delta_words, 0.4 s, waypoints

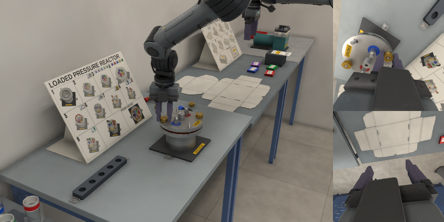R 400 411 1703, 0 100 0, 46 0 89, 94. L -3 564 1132, -1 100 0, -99 -1 15, 26. Base. Camera 1510, 0 43 90, 100 -1 0

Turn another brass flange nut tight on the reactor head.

R away 1 L down 1 away 1 cw 5 open 10 B500500500
